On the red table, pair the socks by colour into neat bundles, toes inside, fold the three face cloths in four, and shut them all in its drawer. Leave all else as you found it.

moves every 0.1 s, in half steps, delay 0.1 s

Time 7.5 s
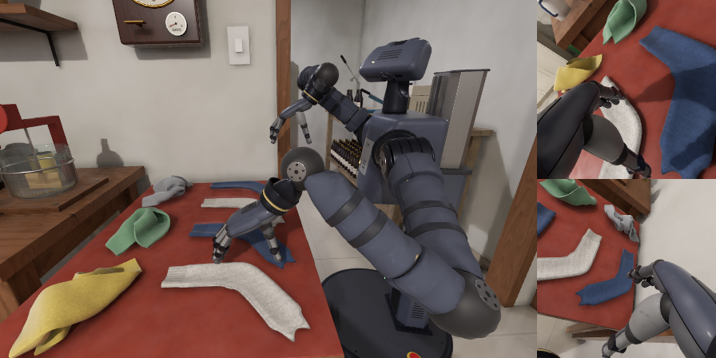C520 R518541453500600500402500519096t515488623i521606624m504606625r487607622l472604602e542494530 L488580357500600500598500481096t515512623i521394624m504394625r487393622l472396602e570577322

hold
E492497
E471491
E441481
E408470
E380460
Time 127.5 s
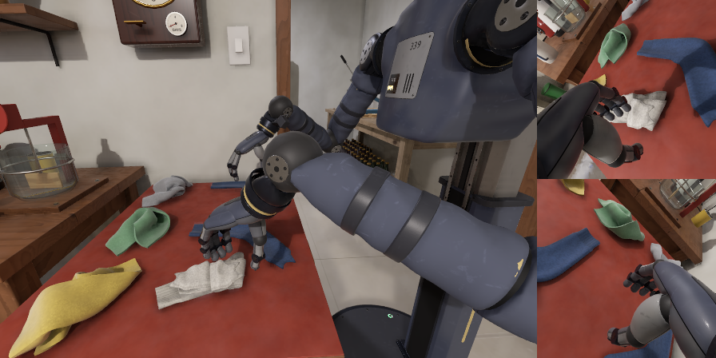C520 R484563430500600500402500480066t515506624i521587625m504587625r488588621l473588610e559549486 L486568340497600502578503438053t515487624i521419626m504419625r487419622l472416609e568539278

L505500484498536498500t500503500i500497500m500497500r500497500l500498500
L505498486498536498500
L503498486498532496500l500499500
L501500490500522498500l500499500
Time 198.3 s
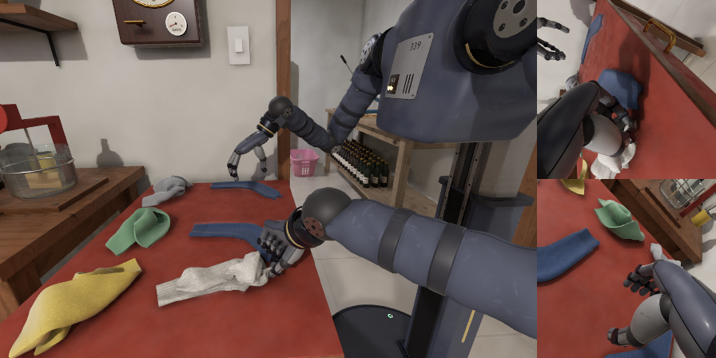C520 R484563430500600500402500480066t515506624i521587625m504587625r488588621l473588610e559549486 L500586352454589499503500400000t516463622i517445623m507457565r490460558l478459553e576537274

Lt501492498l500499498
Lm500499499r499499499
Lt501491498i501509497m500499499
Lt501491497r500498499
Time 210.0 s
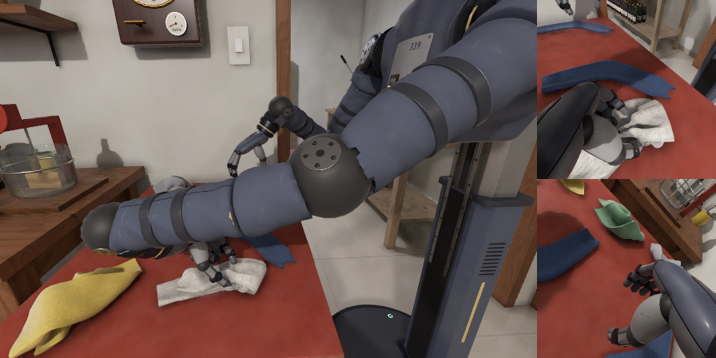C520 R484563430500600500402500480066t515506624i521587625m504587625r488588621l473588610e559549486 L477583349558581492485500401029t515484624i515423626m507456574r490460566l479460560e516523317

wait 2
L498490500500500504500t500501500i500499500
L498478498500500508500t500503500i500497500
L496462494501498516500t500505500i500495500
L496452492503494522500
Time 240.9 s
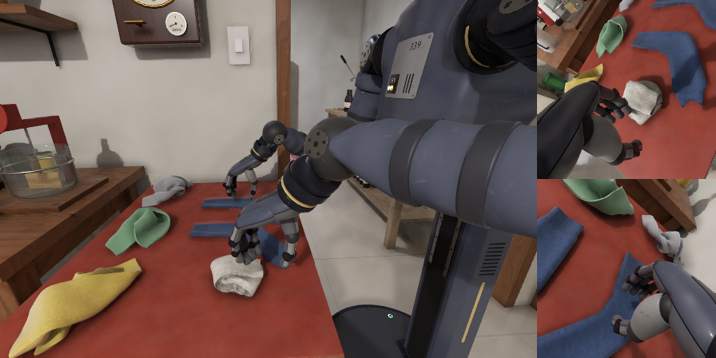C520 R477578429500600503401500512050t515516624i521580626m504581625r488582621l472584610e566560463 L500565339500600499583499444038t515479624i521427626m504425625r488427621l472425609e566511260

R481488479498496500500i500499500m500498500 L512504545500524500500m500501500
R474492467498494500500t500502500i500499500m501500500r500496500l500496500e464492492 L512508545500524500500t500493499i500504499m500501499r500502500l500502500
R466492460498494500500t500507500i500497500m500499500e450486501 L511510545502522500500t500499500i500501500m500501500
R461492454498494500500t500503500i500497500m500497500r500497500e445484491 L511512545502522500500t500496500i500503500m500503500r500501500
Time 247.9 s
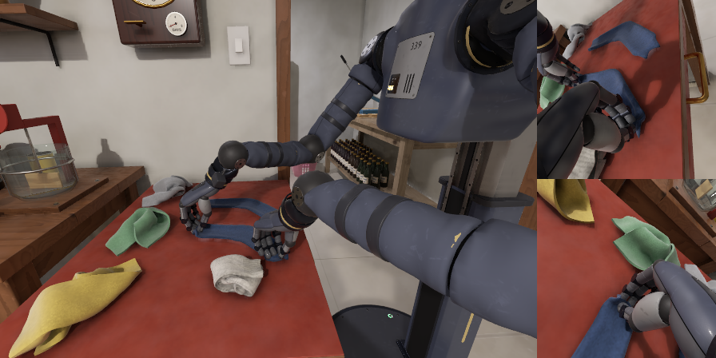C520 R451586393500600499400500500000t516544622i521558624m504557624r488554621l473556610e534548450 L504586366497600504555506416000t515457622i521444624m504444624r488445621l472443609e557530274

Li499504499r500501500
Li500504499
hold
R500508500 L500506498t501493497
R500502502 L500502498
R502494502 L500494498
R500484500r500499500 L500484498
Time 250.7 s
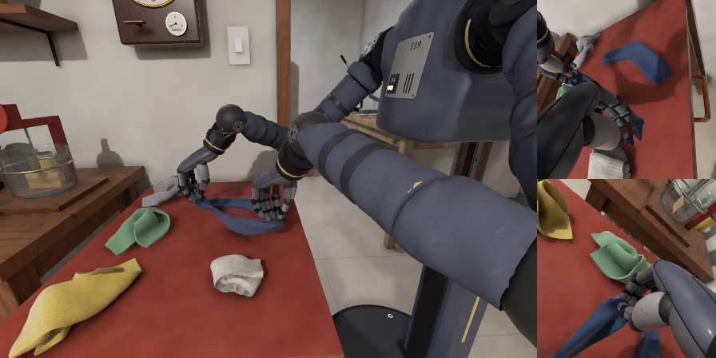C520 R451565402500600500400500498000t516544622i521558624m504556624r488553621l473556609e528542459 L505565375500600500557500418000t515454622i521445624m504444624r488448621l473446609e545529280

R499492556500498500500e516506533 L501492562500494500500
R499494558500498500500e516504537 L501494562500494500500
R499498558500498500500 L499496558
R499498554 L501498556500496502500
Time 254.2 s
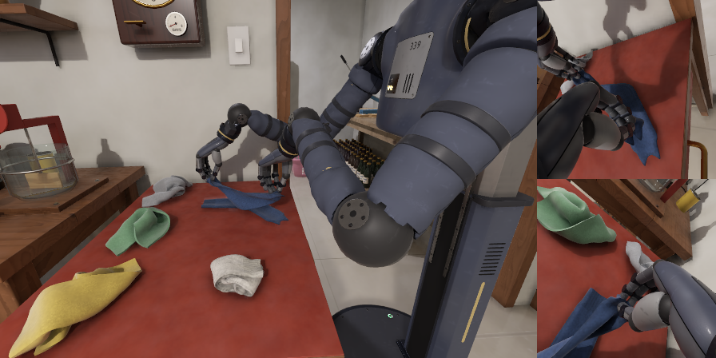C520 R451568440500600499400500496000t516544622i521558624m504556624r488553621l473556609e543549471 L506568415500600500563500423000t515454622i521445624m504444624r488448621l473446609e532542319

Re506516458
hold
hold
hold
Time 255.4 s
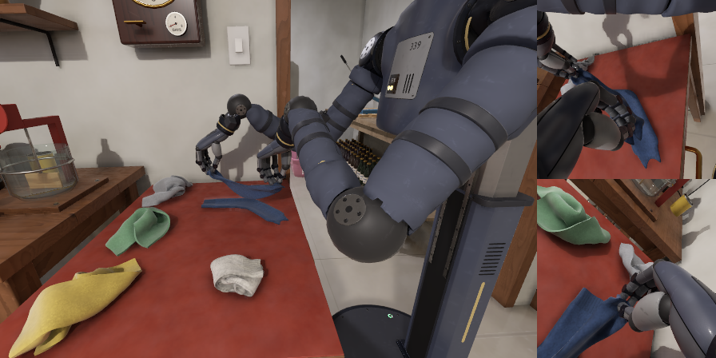C520 R452559441499600509400500496000t516544622i521558624m504556624r488553621l473556609e540549467 L506559416506600506563500423000t515454622i521445624m504444624r488448621l473446609e529540320

R509480512510500499500 L505480514507500490500
R509490514510500499500 L505492516508500492500
R509498518510498499500 L507498520506500494500
R511500523508498500500 L509500524506498494500
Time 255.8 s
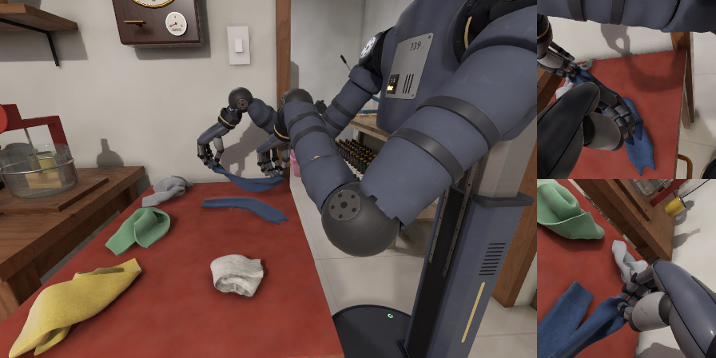C520 R454556445500599517400501496000t516544622i521558624m504556624r488553621l473556609e540548469 L508556420513599511563500423000t515454622i521445624m504444624r488448621l473446609e528540322

R514502529508500502500 L512502529506500494500
R516502533508500502500 L514502535504500496500
R516504537506500500500 L516504537504500496500
R516504537504500500500 L516504535504500496500
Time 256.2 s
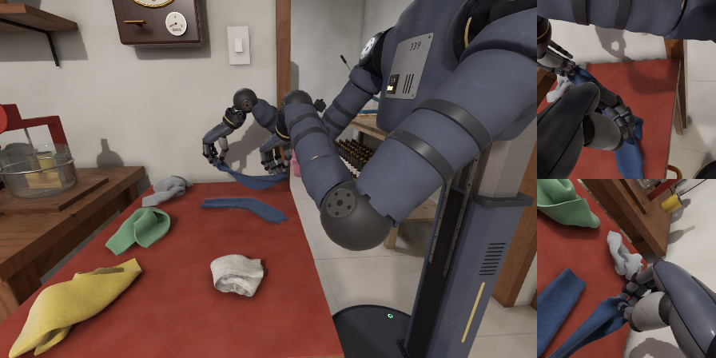C520 R457557452499598522400500495000t516544622i521558624m504556624r488553621l473556609e543549474 L511557427517598514564500423000t515454622i521445624m504444624r488448621l473446609e529542328

R514504533504500500500 L516504533504500498500
R511504523504500500500 L511504525502500498500
R507502516 L507502514
L502500506
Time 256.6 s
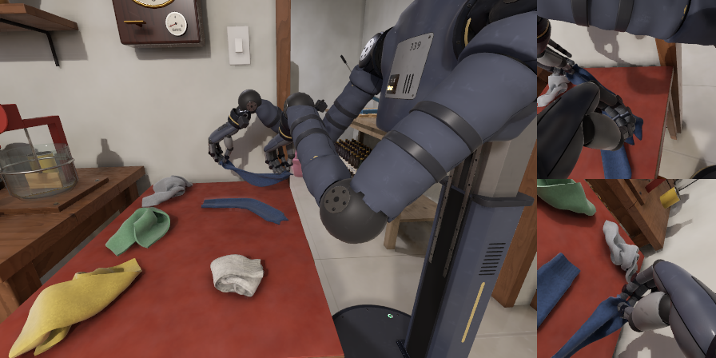C520 R459558457499597524400500495000t516544622i521558624m504556624r488553621l473556609e547549477 L513558432519597515563500423000t515454622i521445624m504444624r488448621l473446609e530543332

hold
R500500500
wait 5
R500504500 L500504500
R500510498500502500500 L500510500
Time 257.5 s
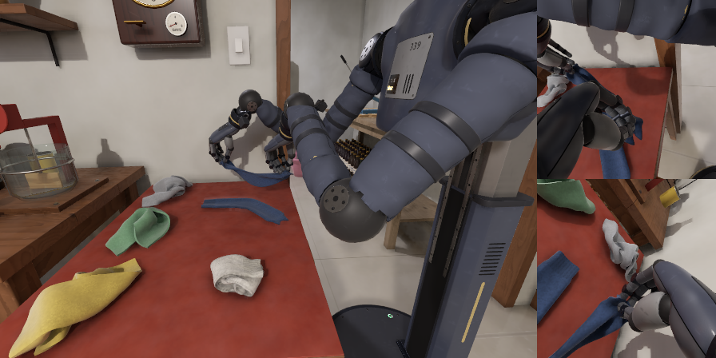C520 R459558458499597524400500495000t516544622i521558624m504556624r488553621l473556609e547549478 L513558433519597515563500423000t515454622i521445624m504444624r488448621l473446609e530543333

R500520498 L500520498
R500526496500502500500 L500526496
R498524494500502500500 L500526494
R495518490498502502500 L499520490
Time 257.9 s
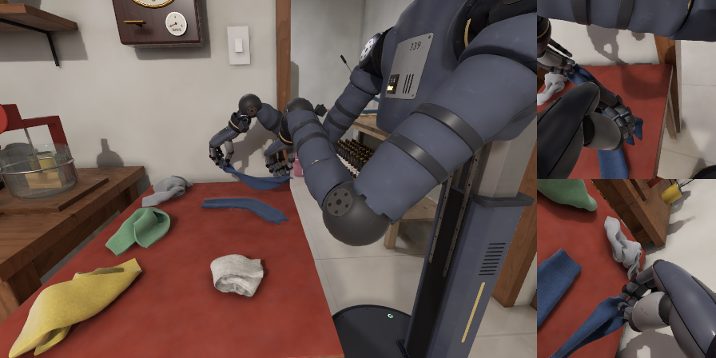C520 R459562457500597524400501497000t516544622i521558624m504556624r488553621l473556609e548550477 L513562432519597515563500423000t515454622i521445624m504444624r488448621l473446609e532544331

R493512482494502500500 L495512480498500504500
R489508475492500500500 L490506472494500506500
R486504469490500501500 L486504471492500508500
R486506469490500501500 L486506469492500508500
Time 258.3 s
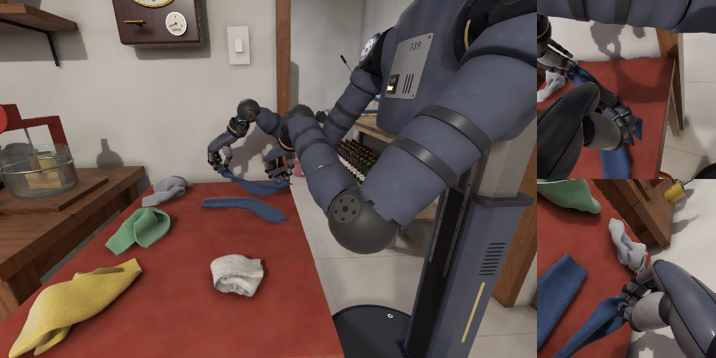C520 R457565453499598520400500498000t516544622i521558624m504556624r488553621l473556609e547551473 L512565428516598513563500423000t515454622i521445624m504444624r488448621l473446609e532544327

R486508471490500501500 L486510471494500508500
R486510473490500501500 L488512471494500506500
R487514475492500500500 L488514473494500506500
R489516475492500500500 L489516475494500506500
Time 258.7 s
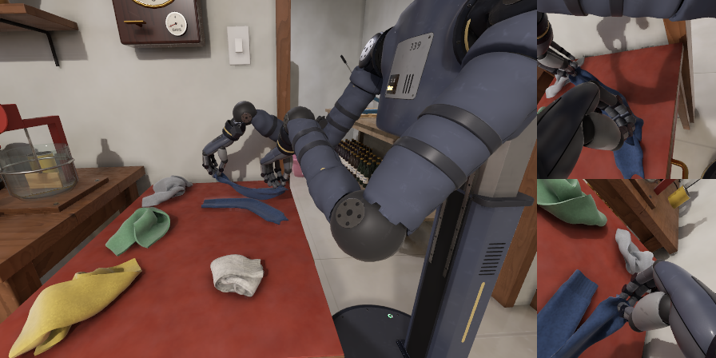C520 R454567446499599513400500498000t516544622i521558624m504556624r488553621l473556610e546552469 L509567421510599508563500423000t515454622i521445624m504444624r488448621l473446609e532544322

R491520474492500498500 L491518476494500506500
R491520476492500498500 L491520476494500506500
R491522478492500500500 L491524478494500506500
R491524480492500500500 L493526480496500506500
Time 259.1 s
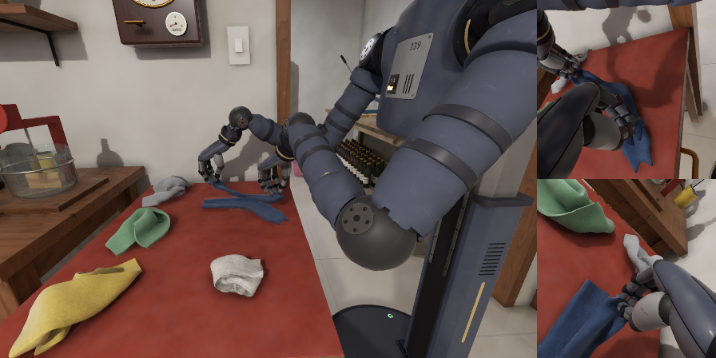C520 R452571441500600507400500498000t516544622i521558624m504556624r488553621l473556609e545552466 L506571416505600504563500423000t515454622i521445624m504444624r488448621l473446609e533544318

R491528484494500500500 L493526482496500504500
R493528484494500500500 L493526482496500504500
R495528484494500500500 L493528484
R495528486 L495530486498500502500
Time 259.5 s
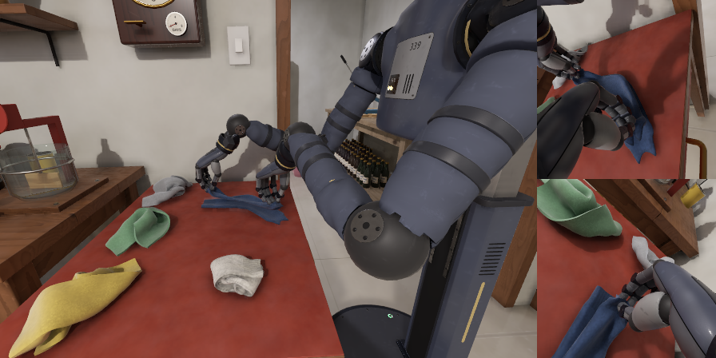C520 R450577437500600502400500498000t516544622i521558624m504556624r488553621l473556609e546553463 L504577412502600502563500423000t515454622i521445624m504444624r488448621l473446609e536544315

R493526490498500500500 L497528490498500502500
R496524492498500500500 L498524492498500502500
R498516494 L498518494498500502500
R500510496 L498510496
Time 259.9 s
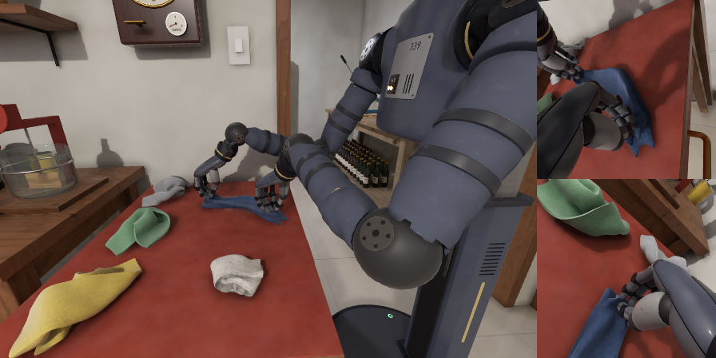C520 R449582435500600501400500498000t516544622i521558624m504556624r488553621l473556609e546554462 L503582410500600500563500423000t515454622i521445624m504444624r488448621l473446609e537545313

R500504498
R500502500
L500500500
hold
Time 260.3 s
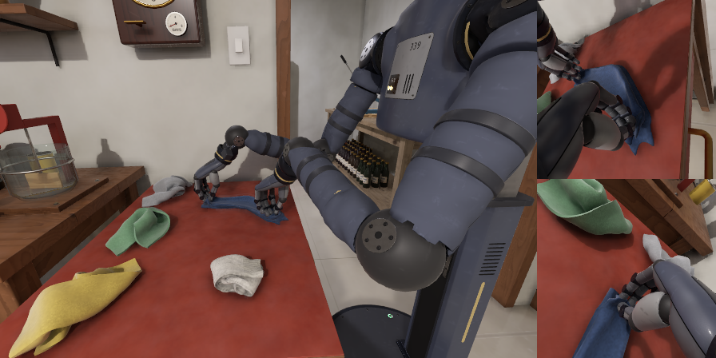C520 R449583435500600501400500498000t516544622i521558624m504556624r488553621l473556609e546554462 L503583410500600500563500423000t515454622i521445624m504444624r488448621l473446609e538545313

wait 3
R500502498 L504504502
R498506496 L508506504e500498500
hold
hold
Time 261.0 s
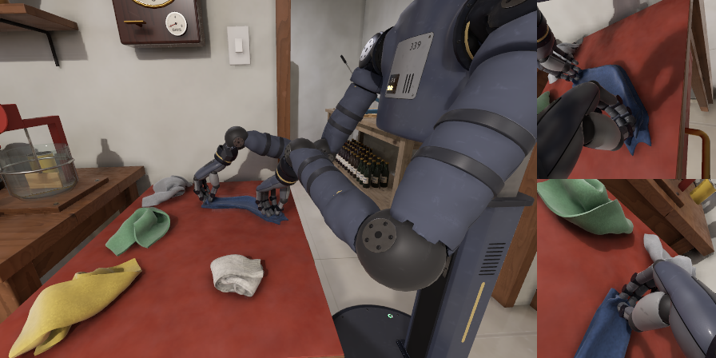C520 R449584434500600501400500498000t516544622i521558624m504556624r488553621l473556609e546554461 L504584410500600500563500423000t515454622i521445624m504444624r488448621l473446609e538545313

L500502500
hold
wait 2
R498500500 L502500500
R496500500i500494499 L504500498t501500500i500502500m500501500r499497500l500498500
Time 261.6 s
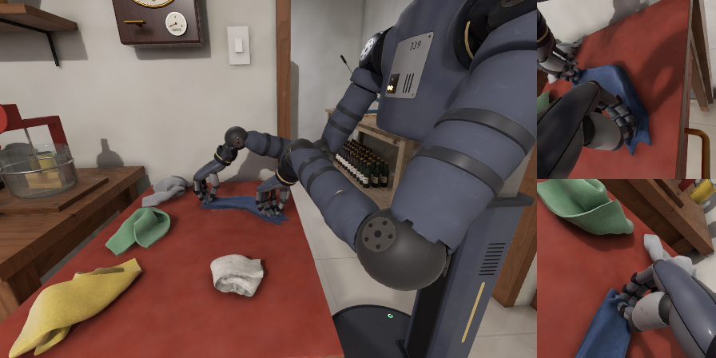C520 R449584434500600501400500498000t516544622i521558624m504556624r488553621l473556609e546554461 L504584410500600500563500423000t515454622i521445624m504444624r488448621l473446609e538545313

R496500500t500502499i500496499m501500500r500502500l500501500 L504500496t500507502i500498501m500498501r500494500l500494500
R496500500t500494501i500501500m500504501r500506500l500506500 L504498496t500513503i500495501m500495501r500491500l499491500
R496498498t499489502i500505500m500506501r500509500l500508500 L504498496t500513502i500494500m500494501r500492500l500493500
R496498498t499488503i500506501m500506501r500508500 L504500496t500508501i500496500m500497500r500496500l500496500
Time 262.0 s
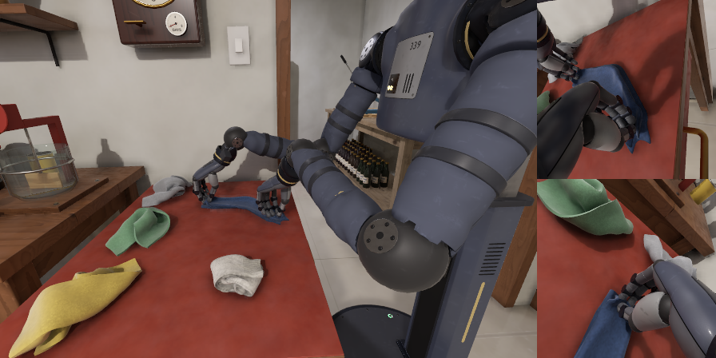C520 R448584434500600501400500498002t516541622i521557624m504558624r488557621l473559610e545553461 L505584410500600500563500423006t515462624i521442625m504441625r488441621l472439609e538545312

R496500500t499489502i500507501m500506501r500507500l500507500 L502500496t500507500i500494500m500495500r500495500l500495500
R496500500e493496512 L502500496t500504500i500496500m500497500l500496500
R496500500t500495500i500505500m500505500r500505500l500505500e493494512 L504500496t500506500i500494500m500494500r500494500l500494500
R496500500i500502500m500502500r500503500 L504500498t500503500i500497500m500497500
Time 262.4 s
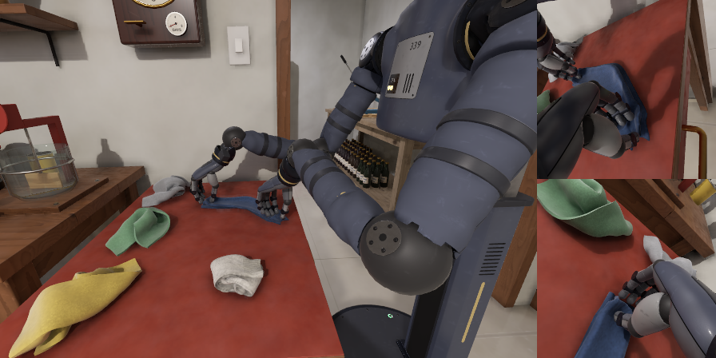C520 R447584434500600501400500498021t514529625i521565625m504565626r488565621l473567610e544553462 L505584409500600500563500423020t515471624i521436625m504436625r488435621l472433609e539546311

R496500500t501495500i500505500m500505500r500505500l500505500 L504500498t500505500i500495500m500495500r500495500l500495500
R496500500 L504500496t500504500
Rt500497500 Lm500497500
Ll500499500
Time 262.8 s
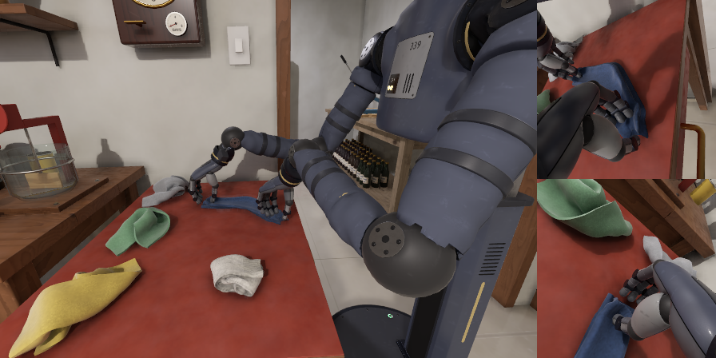C520 R446584434500600501400500498031t515524624i521570625m504570626r488570621l472572610e544552462 L506584408500600500563500423030t515476624i521431625m504431625r488430621l472428609e539545311

hold
hold
R500492498 L500492500
R500484498 L502482500
R500472500 L502470498
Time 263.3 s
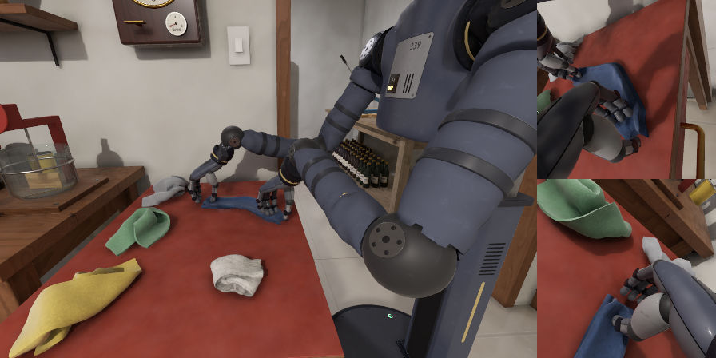C520 R446582434500600501400500498032t515524624i521571625m504570626r488571621l472573610e543552462 L506582408500600500563500423032t515477624i521430625m504430625r488429621l472428609e539545311

R502462504 L504462494
R500458508 L505464490
R499460514502500500500 L509472483t500501500i500499500m500499500r500499500l500499500
R498466528508500500500 L513480475
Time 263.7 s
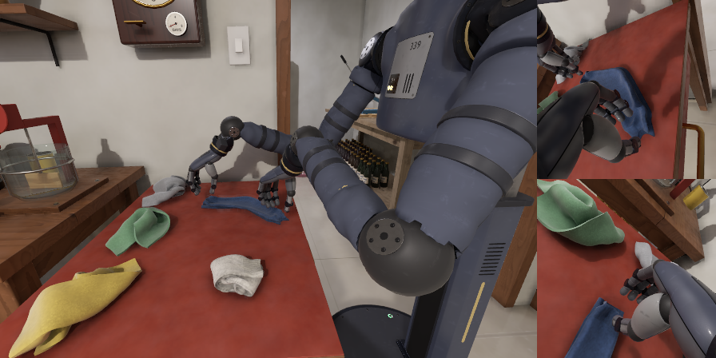C520 R446574436500600501400500498032t515524624i521571625m504570626r488571621l472573610e541551464 L507575406500600500563500423032t515477624i521430625m504429625r488429621l472427609e537544309

R496470542512500499500 L516484469t500502500i500498500m500498500r500498500l500498500
R495478548514500501500 L518490465m500499500
R493484548512500501500 L518492465
R494492538510500499500 L514496471
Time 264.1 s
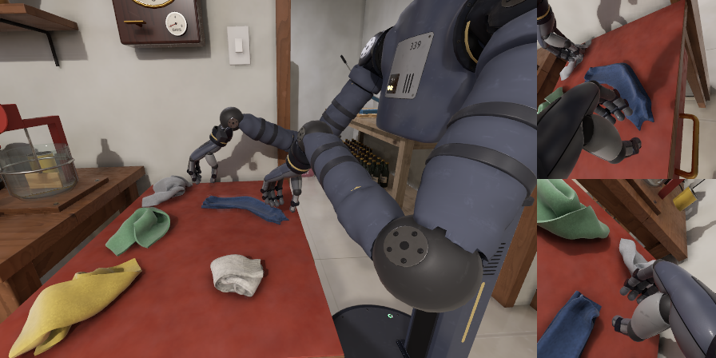C520 R445569446500599510400500498032t515524624i521571625m504570626r488571621l472573610e540548468 L511573399500600500563500423035t515478624i521428625m504428625r488427621l472426609e540542302

R497496526508500500500 L509498481
R499498512 L504500492
R500500504
hold
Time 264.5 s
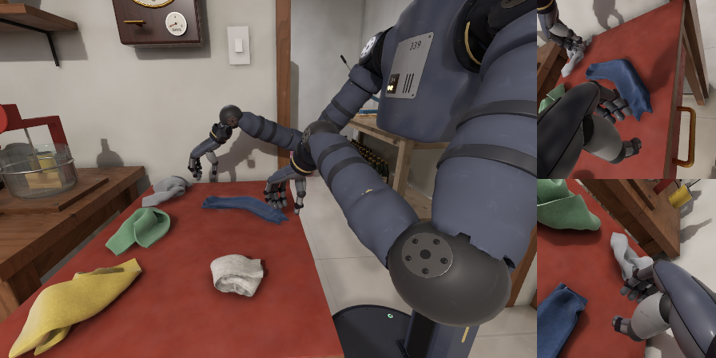C520 R444569449500599514400500498032t515524624i521571625m504570626r488571621l472573610e539547470 L512573396500600500563500423036t515478624i521428625m504428625r488427621l472426609e541542300

hold
L496500506
L493500512502500502500
L489502523
L484506533504498504500t500499500r500501500
